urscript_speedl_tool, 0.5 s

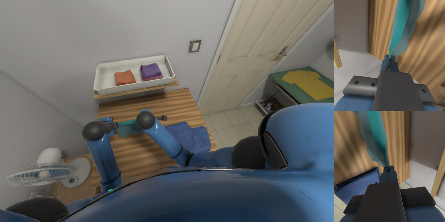R -116 588 336, -13 84 53, -21 -54 81, 5. L -306 588 287, -13 84 52, 21 54 -81, 5. Base. Camera 1630, 0 84 55, 100 0 0

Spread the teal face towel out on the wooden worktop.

speedl(in_tool([0.012, -0.083, 0.055, 0.21, 0.01, 0.00]), a=5) # right
rq_move(248) # right
speedl(in_tool([-0.024, 0.081, 0.055, -0.20, -0.02, 0.00]), a=5) # left
rq_move(246) # left
set_base([0.000, 0.000, 0.000])
